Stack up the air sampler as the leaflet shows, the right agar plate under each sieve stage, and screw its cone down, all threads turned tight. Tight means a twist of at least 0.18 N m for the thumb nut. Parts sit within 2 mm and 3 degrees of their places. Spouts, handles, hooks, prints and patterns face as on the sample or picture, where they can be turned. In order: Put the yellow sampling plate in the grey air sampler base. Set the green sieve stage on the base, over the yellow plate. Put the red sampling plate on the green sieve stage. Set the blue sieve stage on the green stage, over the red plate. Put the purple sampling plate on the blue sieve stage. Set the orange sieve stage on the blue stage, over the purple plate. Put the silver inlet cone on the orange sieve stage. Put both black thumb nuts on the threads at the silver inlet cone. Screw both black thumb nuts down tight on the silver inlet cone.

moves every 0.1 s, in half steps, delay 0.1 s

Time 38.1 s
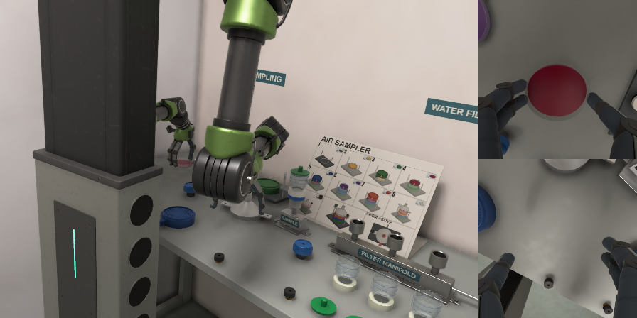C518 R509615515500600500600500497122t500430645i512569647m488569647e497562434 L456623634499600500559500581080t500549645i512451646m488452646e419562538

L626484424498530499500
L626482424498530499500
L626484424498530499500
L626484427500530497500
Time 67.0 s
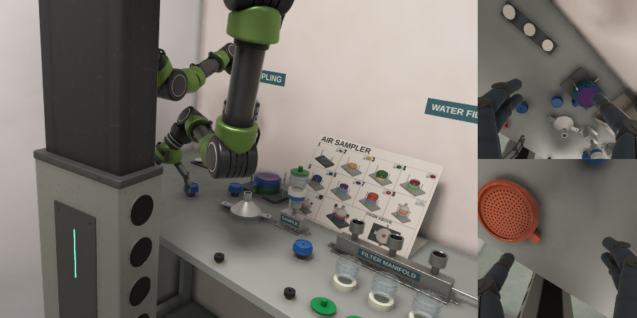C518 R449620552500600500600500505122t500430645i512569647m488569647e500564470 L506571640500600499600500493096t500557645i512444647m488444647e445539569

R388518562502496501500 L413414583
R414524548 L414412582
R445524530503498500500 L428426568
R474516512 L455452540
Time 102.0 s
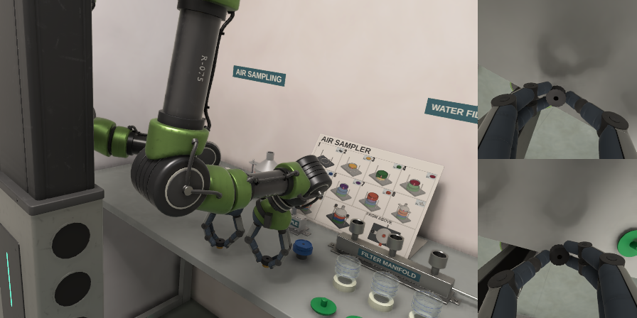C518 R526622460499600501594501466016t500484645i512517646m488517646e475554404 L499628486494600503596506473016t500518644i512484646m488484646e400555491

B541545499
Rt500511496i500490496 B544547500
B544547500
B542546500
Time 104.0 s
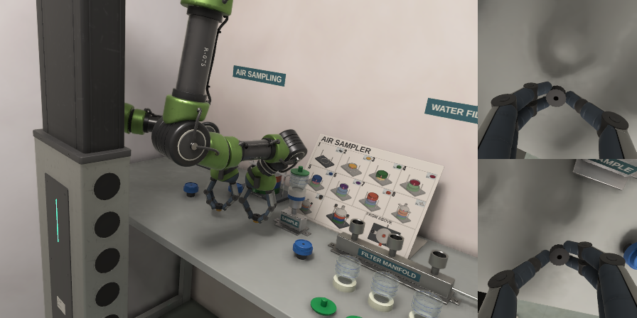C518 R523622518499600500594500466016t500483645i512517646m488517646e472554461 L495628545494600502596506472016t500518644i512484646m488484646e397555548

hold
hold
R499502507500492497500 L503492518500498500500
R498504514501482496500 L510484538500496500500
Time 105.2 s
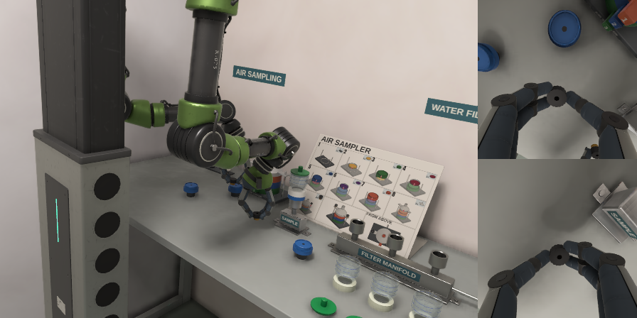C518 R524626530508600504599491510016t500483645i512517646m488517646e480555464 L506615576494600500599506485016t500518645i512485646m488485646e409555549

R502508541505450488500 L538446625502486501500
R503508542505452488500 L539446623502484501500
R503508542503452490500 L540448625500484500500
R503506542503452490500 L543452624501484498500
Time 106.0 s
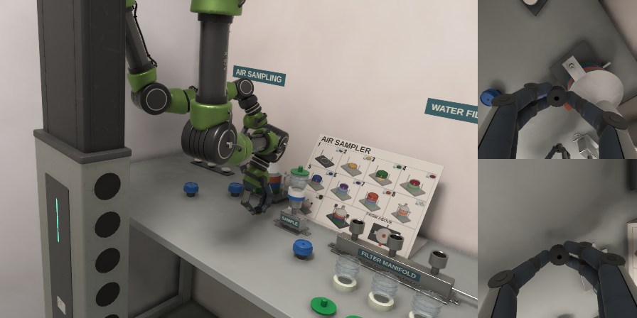C518 R526628544514598516577479560016t500483645i512517646m488517646e486556472 L520600616494600500600506502016t500518645i512485646m488485646e433550566

R507500538501450493500 L521496540
R508500536501450493500 L508498518
R508498536500450494500
R510498535498450493500
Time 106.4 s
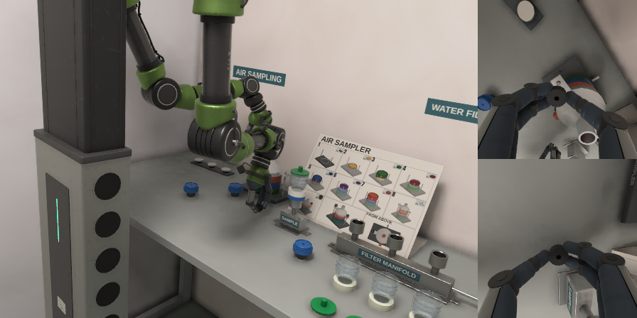C518 R527629549513597520559476577016t500483645i512516646m488516646e489555477 L524600623494600499600506506016t500518645i512485646m488485646e440546572

R510496535497450495500
R511496536494450495500t500512496i500491497m500491497
R513494535493450496500
R513490535493450496500
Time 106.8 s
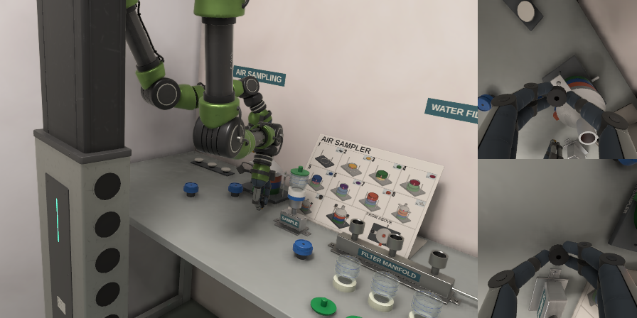C518 R529628555510597522534476591016t500482645i512516645m488516646e492555483 L524599623494600500600506506016t500518645i512485646m488485646e440546572

R512486532493450499500
R512484529493450499500
R514482530491450498500
R515480529491450498500
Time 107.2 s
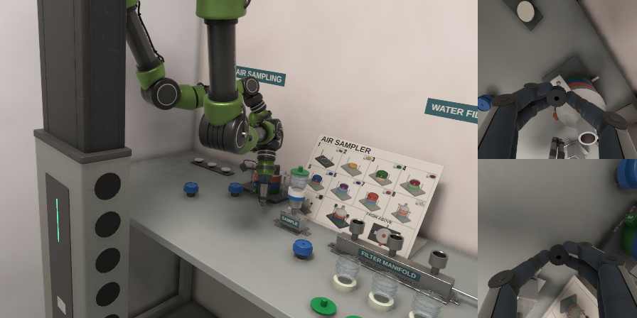C518 R531627562504598520503480598016t500483645i512516646m488516646e494554489 L524600623494600500600506506016t500518645i512485646m488485646e439546572

R515478529491450498500
R515476529491450498500
R515476529491450498500
R515474529493450499500
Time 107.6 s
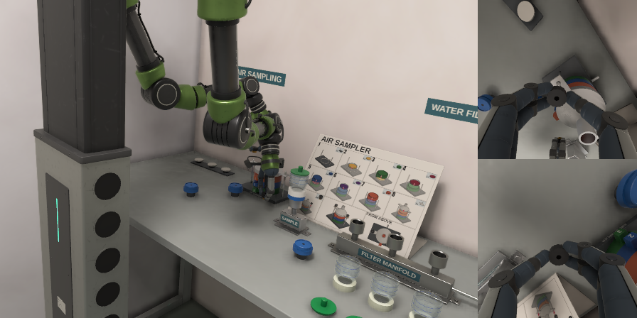C518 R534623566500599515475485596016t500483645i512516646m488516646e496552495 L524600623494600500600506506016t500518645i512485646m488485646e439546572

R515472529493450499500
R515472529494450498500
R516470527494450498500
R516472527496448499500
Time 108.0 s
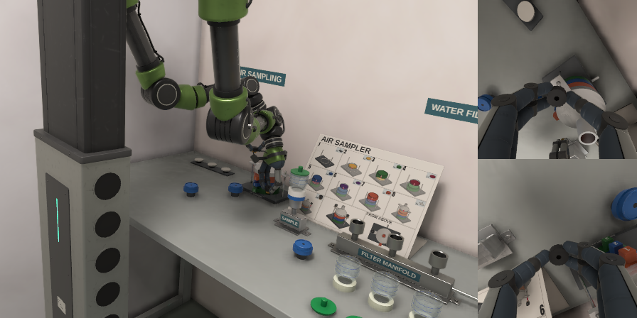C518 R536619571497599511449489586016t500483645i512516646m488516646e497550500 L524600623494600500600506506016t500518645i512485646m488485646e439546572

R516470527496448499500
R516470527497448497500
R515470526497450497500
R515470526498450499500
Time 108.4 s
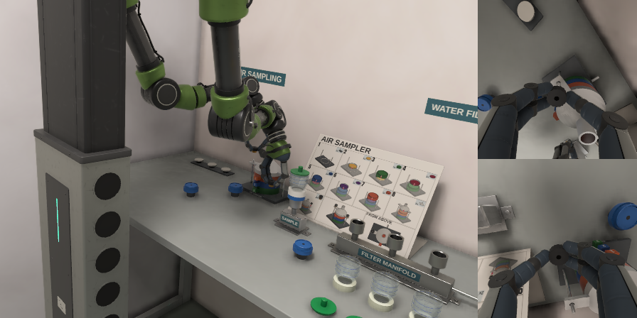C518 R539615576495600507427491567016t500483645i512516646m488516646e498549503 L524600623494600500600506506016t500518645i512485646m488485646e439546572

R515470526498450499500
R516470527498450499500
R516472527498450499500
R516472527498450499500
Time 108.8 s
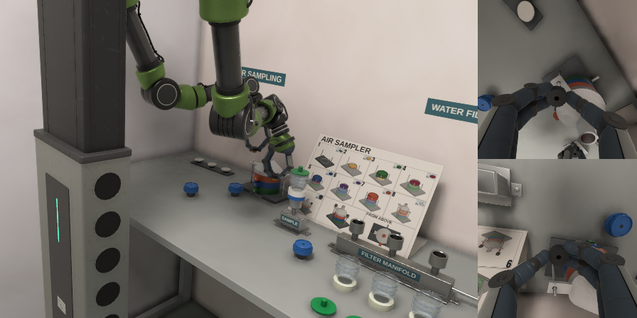C518 R542610580494600504411492544016t500483645i512516646m488516646e499549505 L524600623494600500600506506016t500518645i512485646m488485646e439546572

R515472526498450499500
R515472526500448497500
R515472526501448498500
R515474526501448498500
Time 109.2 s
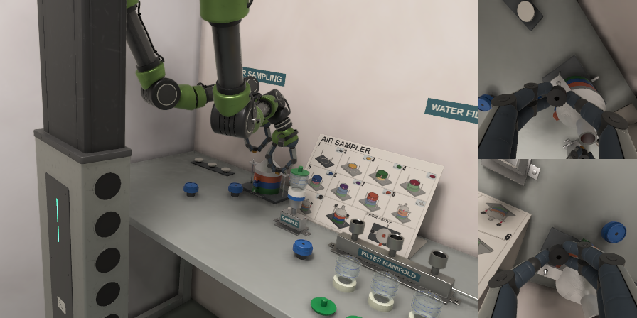C518 R545606585493600502402493517016t500483645i512516646m488516646e499548506 L524600623494600500600506506016t500518645i512485646m488485646e439546572

R515474526500450500500
R515476526500450500500
R516478524500450500500
R516480524501450498500
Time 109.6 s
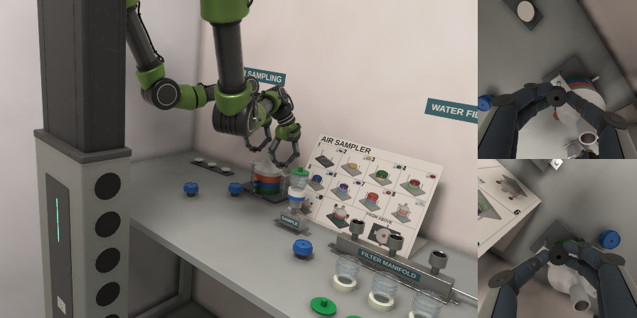C518 R547602589493600500401493492016t500483645i512516646m488516646e501547507 L524600623494600500600506506016t500518645i512485646m488485646e439546572

R514482523501450498500
R514486523501450498500
R513488522501448498500
R513492519501448498500
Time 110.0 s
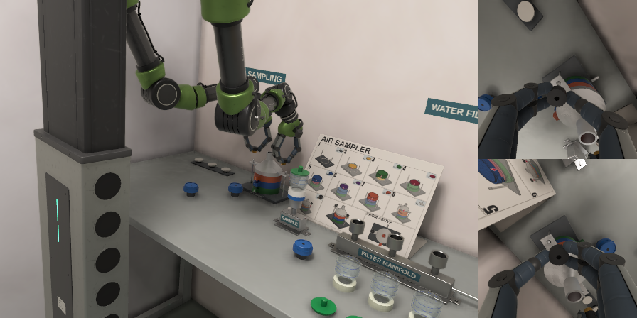C518 R550599594494600498408494461016t500483645i512516646m488516646e502547508 L524600623494600500600506506016t500518645i512485646m488485646e439546572

R510494516500450500500
R506496511500454500500
R503496508500466500500
hold
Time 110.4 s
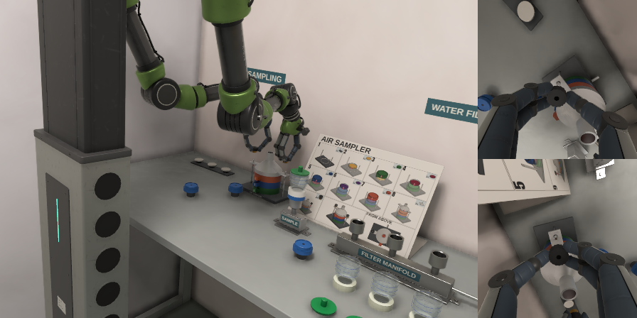C518 R551599596495600496423493437016t500483645i512516646m488516646e504546509 L524600623494600500600506506016t500518645i512485646m488485646e439546572

hold
hold
hold
R500500497500496500500 L500498497500498500500
R500502497500494500500
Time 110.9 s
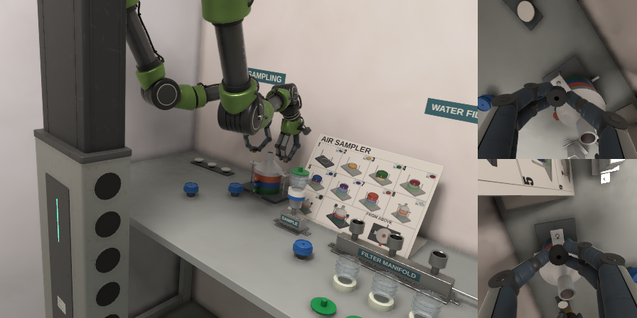C518 R552599597495600496426494433016t500483645i512516646m488516646e504546509 L524600623494600500600506506016t500518645i512485646m488485646e439547572

R500502497500492500500
R500502497503490500500 L500498497
hold
Lt500488496i500508497m500508498
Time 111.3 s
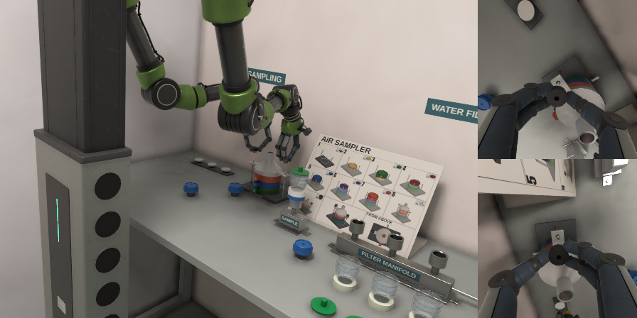C518 R552599597496600496429494429016t500483645i512516646m488516646e504546509 L524600623494600500600506507016t500518645i512485646m488485646e439546571

hold
hold
hold
R501514490497500500500 L498514499
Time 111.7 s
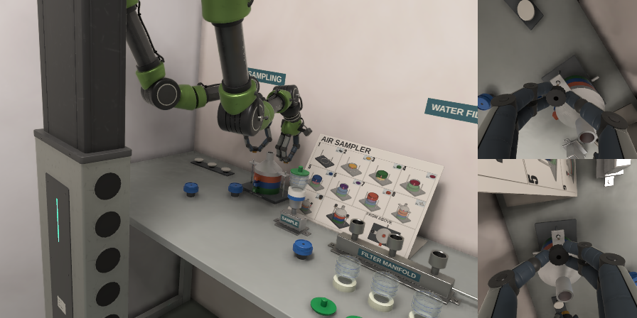C518 R552599597496600496430494429016t500483645i512516646m488516646e504546508 L524600623494600500600506507016t500518645i512484646m488484646e440546571

R503530484 L497528497
R503538484 L498536496
R502534489 L498534496498500499500
R500526494 L500526497
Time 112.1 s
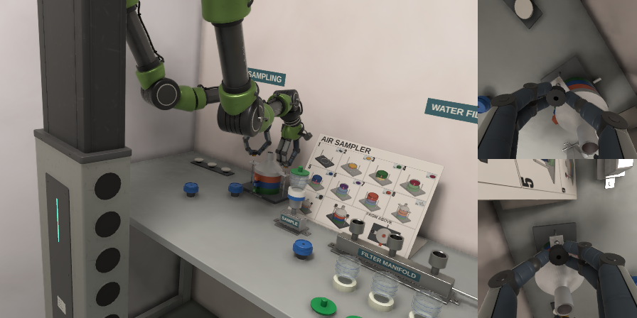C518 R552604595495600495430493429016t500483645i512516646m488516646e504547507 L524604623494600500600506507016t500518645i512484646m488484646e439547571

R500520497 L498520499
R498518499 L498516499
R498516499 L498516499
L498512499
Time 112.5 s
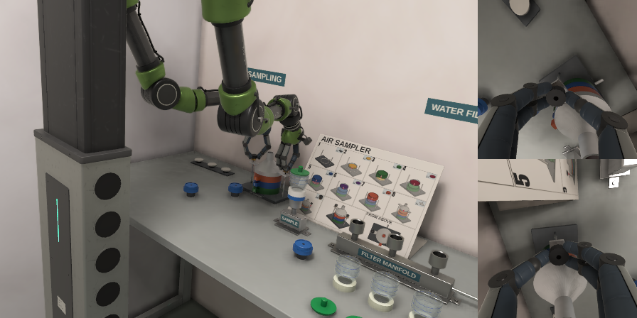C518 R553607595495600495430493429016t500483645i512516646m488516646e504547507 L524607623494600499600506507016t500518645i512484646m488484646e439546572

hold
hold
hold
R498500496498542499500t500513495i500492498 L498500499502542501500
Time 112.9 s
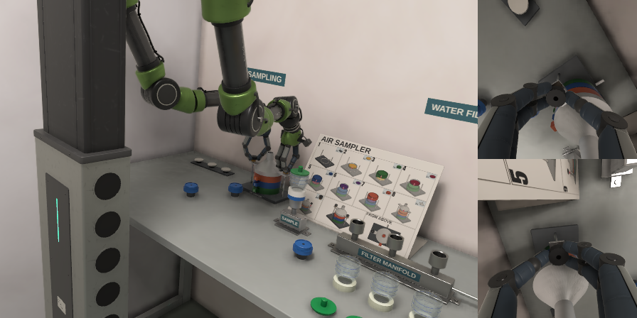C518 R553609595496600495430494429016t500483645i512516646m488516646e504547507 L524609623494600499600506507016t500517645i512484646m488484646e439546572

R498498496498584499500 L497498497502584501500t500490496i500509497m500510496
R498498496498618499500 L498498496500618500500
R498498496500632500500 L497496495498632499500
R497496495500636497500 L497496495498636499500
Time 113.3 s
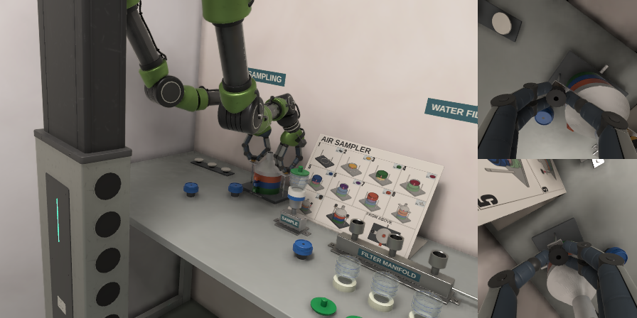C518 R553609595494600497407493465016t500483645i512516646m488516646e504545510 L524609622493600502593507465016t500518645i512484646m488484646e442545574

R497496495500638497500 L497496495498638499500
R497498495500638497500 L497496497498638499500
R497498495498638499500 L497496497498638499500
R495498496498638499500 L497496497498638499500
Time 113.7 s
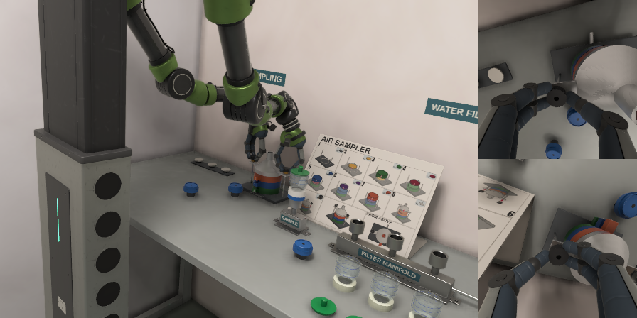C518 R553609594494600503408493539016t500483645i512516646m488516646e506540519 L524609622497600506543507410016t500518645i512485646m488485646e449539581

R495498496498636499500 L497496497497636500500
R497498497498636499500 L497496497497636500500
R497496497497630500500 L497496497497630500500
R497496497497594500500 L497496497499596502500
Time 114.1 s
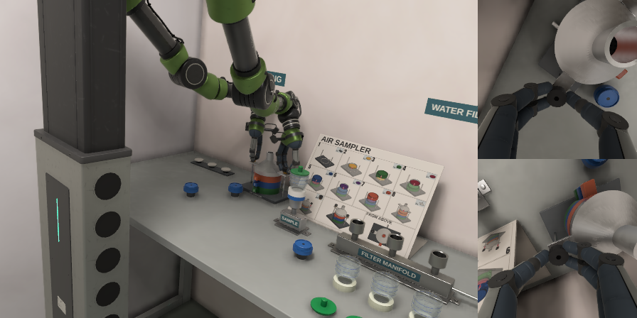C518 R553609594498600506460494591016t500483645i512516646m488516646e511532529 L524609622503600506470507405016t500518645i512485646m488485646e459530586

R497496497497554500500
hold
hold
L497496497500502500500
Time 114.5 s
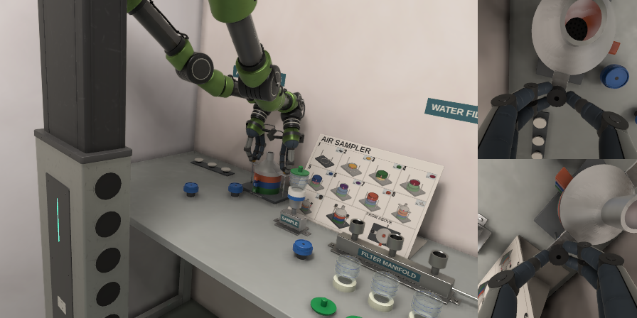C518 R552609594500600505491495599016t500483645i512516646m488516646e515526533 L524609622504600505441506419016t500518645i512485646m488485646e463526587

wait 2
Rt500506498i500496499m500496499 Lt500494498i500504499m500504499
R500498497500496500500t500501500i500499500m500500501 L497496497500496500500t500499500i500501500m500501500
R500498497500482500500t500498500i500501500m500501500 L497496497500480500500t500502500i500499500m500499500
R500498497500462500500t500497500i500503500m500503500 L497494497500458500500t500503500i500497500m500497500
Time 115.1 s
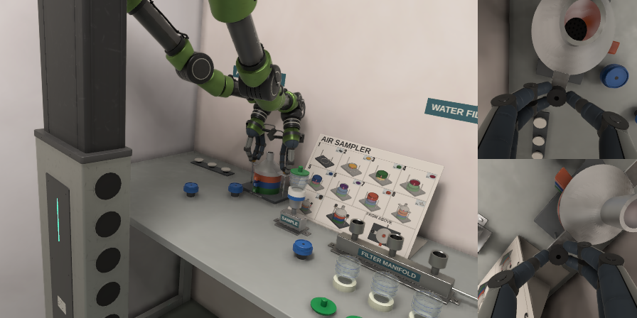C518 R552608594500600505490495599018t500481646i512517647m488517647e515526533 L524608622504600504441506419018t500519645i512484646m488484646e464526587

R500498497502430501500t500497500i500504500m500504500 L498494499500422500500t500503500i500496500m500496500
R500498497502400501500t500496500i500505500m500505500 L498492499500392500500
R498498496500380500500 L497494497500370500500t500502500
R497498497500372500500 L498492496500360500500
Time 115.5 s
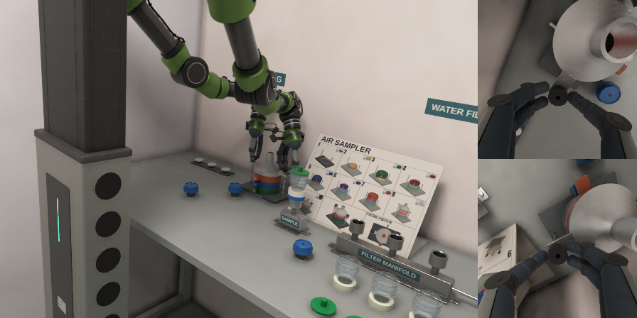C518 R553609594496600505453494588026t500477646i512521647m488521647e513530530 L524608623501600506481506402025t500523645i512480647m488480646e460529586

R498498496498368499500 L498494496498356499500
R500498497500368500500m500501500 L500496497498356499500t500499500i500498500m500499500
R500498497501368498500 L500498497498356499500t500499500m500498500
R501498498501368498500 L500500497498358499500t500500501i500498500
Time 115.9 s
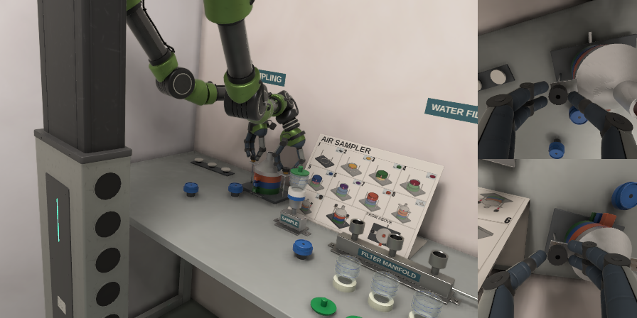C518 R552608594493600501406493533029t500476646i512522647m488523647e507539521 L524607623496600505557507418027t500523645i512479647m488479646e449538582

R500498497501368498500 L500502497498358499500t500501500
R501498498501368498500 L500502497500358500500t500501500i500499500m500499500
R498498499501368498500 L500504497500356500500
R500498500501376498500 L501502498501364498500
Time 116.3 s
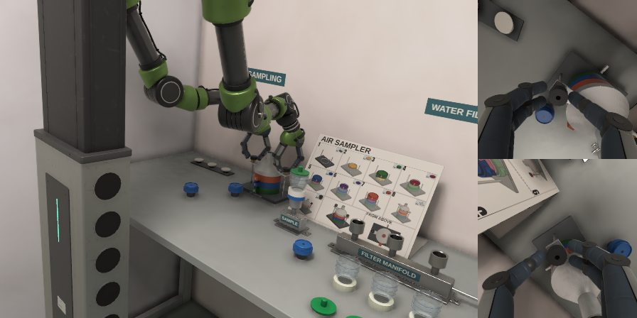C518 R552608594493600496408493461030t500476646i512523647m488523647e504545512 L524608623493600500599507484029t500524645i512478647m488478647e441545574

R500498500501410498500 L503500500501402496500
R503498500501450498500 L503500500501444496500
L501498498501478498500
hold
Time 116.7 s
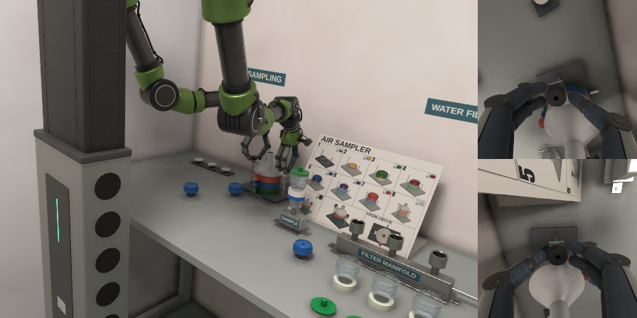C518 R552608595496600494436493424030t500476646i512523647m488523647e504547507 L524608623495600497594506535029t500524645i512477647m488477647e439547570

hold
hold
R497498497502500501500t500505500i500495500m500495500 Lt500496500i500505500m500505500
hold
Rt500505500i500495500m500495500 L500500497t500496500i500505500m500505500
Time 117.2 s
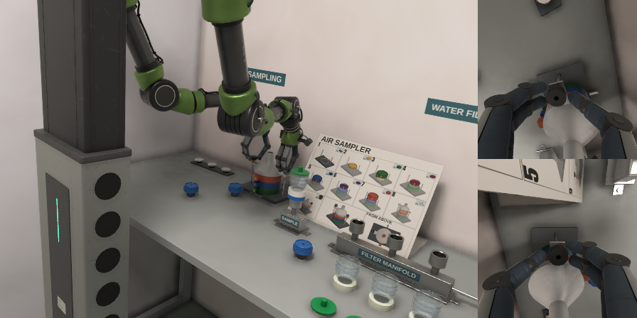C518 R553608595496600494438493422028t500477646i512522647m488522647e504547507 L524608623494600497592506538028t500523645i512478647m488478647e439547569

Rt500501500i500495500m500495500 Lt500496500i500505500m500505500
Ri500495500m500495500 L500500497500502500500t500496500i500505500m500505500
R498498499500508500500i500498500m500495500 L498498499500508500500t500501500i500501500m500502500
R500498497500546500500t500505498i500498499m500498499 L497498497500546500500t500495498i500505498m500504498
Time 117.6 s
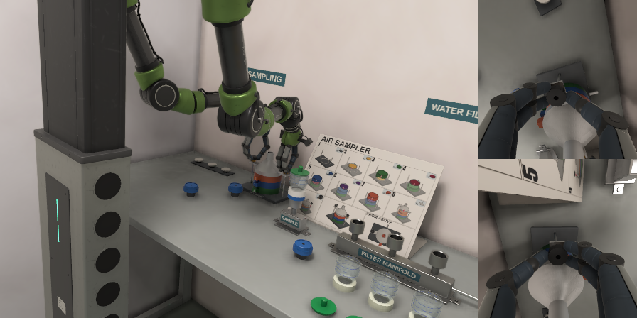C518 R552608595496600495438493422020t500479646i512517647m488517647e504547507 L524608623494600497593506537019t500519645i512483647m488483647e439547569

R500500497500590500500t500512496i500494497m500494497 L498500496500590500500t500489495i500509496m500508496
R500500497500624500500t500517493i500489495m500490495 L498500496500624500500t500483493i500512495m500511495
R500498497500640497500t500518493i500489496m500489496 L500498497498642499500
R498498496500648497500 L498498496498646499500t500485494m500510497
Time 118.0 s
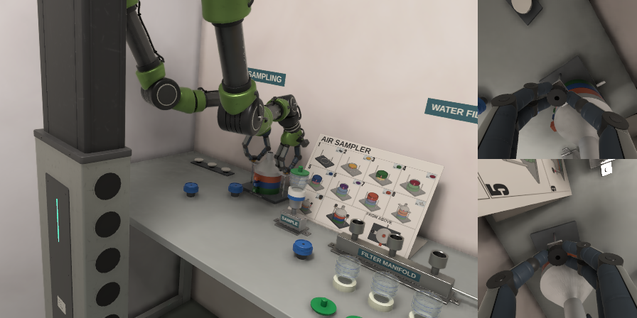C518 R553609594493600496413492451017t500481645i512515646m488515646e504546509 L524609622493600500600507500016t500518645i512485646m488485646e440546572

R498496496500650497500t500515494m500489496 L498496496498648499500
R497496497498650499500 L498496496497648497500
R497496497498648499500 L497498497497650497500
R497496497498648499500 L497498497498650499500
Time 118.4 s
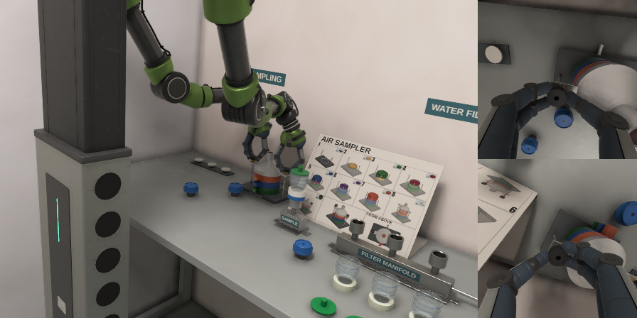C518 R553609594493600502405493531016t500482645i512514646m488515646e506540519 L524609622495600505568507427016t500518644i512485646m488485646e447541579

R497498497498648499500 L497496497498648499500
R497498497497648500500 L497496497499648502500
R497496497497640500500 L497496497499640502500
R497496497497602500500 L497496497497602503500
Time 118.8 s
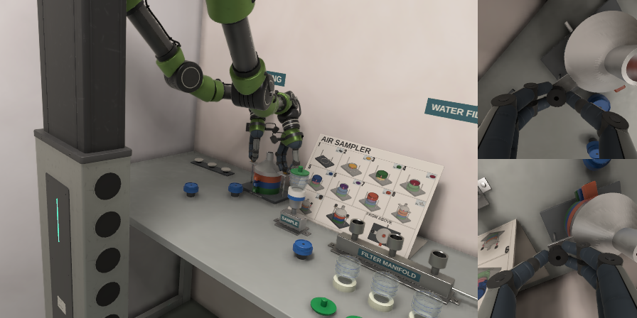C518 R552609594498600506458493591016t500482645i512514646m488515646e512531530 L524609622501600507492507401016t500518644i512485646m488485646e457532585

R498496496499558502500 L497496497499558502500
hold
hold
hold
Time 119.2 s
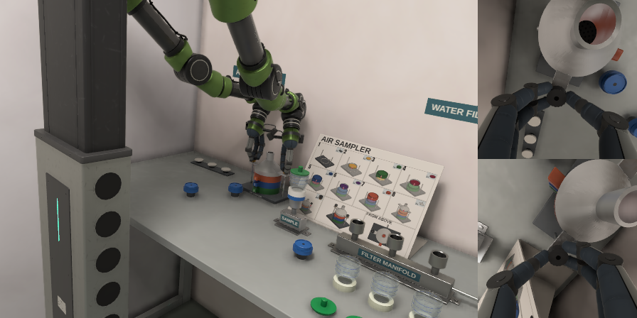C518 R552609594500600505502495600016t500482645i512515646m488515646e516526534 L524609622503600505450506414016t500518644i512485646m488485646e462527587

hold
R500496497500498500500t500508497i500495498m500494498 Lt500493498i500506498m500505498
R500496497500494500500t500499500i500499500m500499500 L496496499500496500500t500499500i500501500m500501500
R500496497500480500500t500498500i500501500m500502500 L496496499500480500500t500501500i500499500m500498500
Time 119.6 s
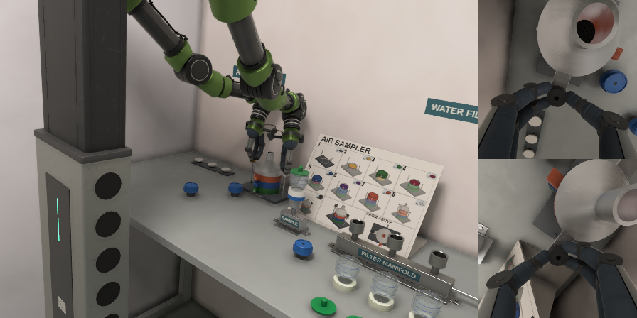C518 R552609594500600506502494600016t500482645i512515646m488516646e516525534 L524609622503600505449506414016t500518644i512485646m488485646e462527587

R500498497500458500500t500498500i500502500m500503500 L497494497500458500500t500502500i500497500m500497500
R500498497500426500500t500497500i500504500m500504500 L498494499500424500500t500503500i500496500m500496500
R500498497500396500500 L500494497500396500500
R500498497501376498500 L500492497500376500500
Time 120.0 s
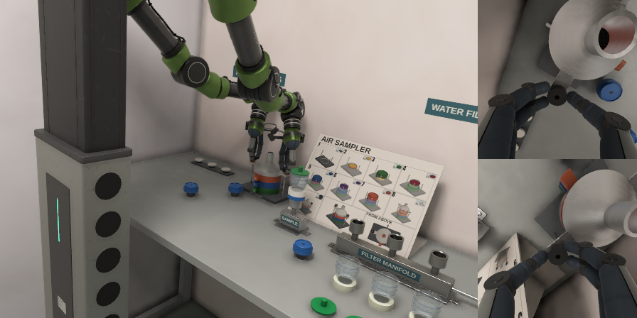C518 R553609594498600506476494597023t500478645i512518646m488519646e515527533 L524608622502600506474506404023t500522645i512481646m488481646e460529586

R498498496501366498500i500503500m500503500 L498492496500366500500t500501499
R498498496500362500500i500503500 L498494496500362500500i500498500m500497500
R500498497500362500500t500499500 L500496497498362499500t500500501i500498500
R500498497498362499500 L500498497498362499500t500500501m500498500
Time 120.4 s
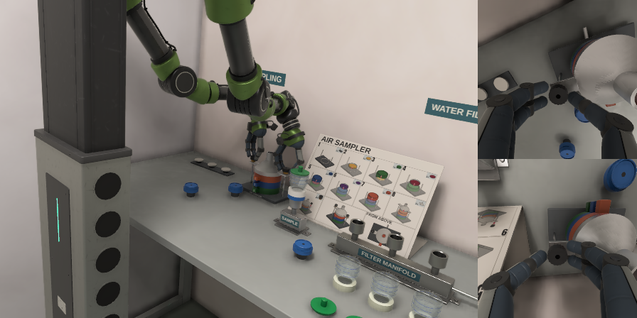C518 R553609594494600504422493563027t500477645i512521646m488522646e508536524 L524607623497600506537507407026t500523644i512480647m488480646e451537582

R501498498501362498500i500501500m500501500 L500502497498364499500
R501498498501362498500 L500504497500364500500i500499500
R500498500501364498500 L500504497501364498500t500501500
R498498499501364498500 L501502498501362498500m500499500
